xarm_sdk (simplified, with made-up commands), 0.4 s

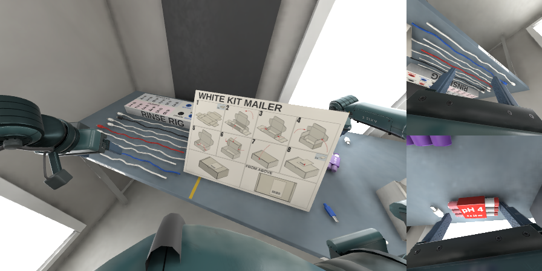R 492 -681 28, 25 -43 -87, 64 75 -19, 110. L 430 223 150, 49 -4 -87, 8 100 0, 83. Base. Camera 112 -16 449, 74 -15 -66, -19 -98 0
right.set_servo_cartesian([491.8, -681.0, 27.7, -167.9, 27.2, 145.2])
right.set_gripper_position(846)
left.set_servo_cartesian([429.8, 223.4, 150.5, 179.9, 29.6, 175.1])
left.set_gripper_position(638)
base.move(0.0, 0.0, 0.0)

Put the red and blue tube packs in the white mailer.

right.set_servo_cartesian([486.0, -686.3, 17.5, -178.8, 27.7, 140.2])
left.set_servo_cartesian([429.7, 223.3, 150.6, 179.9, 29.6, 175.1])
base.move(-0.1, 0.1, 0.0)
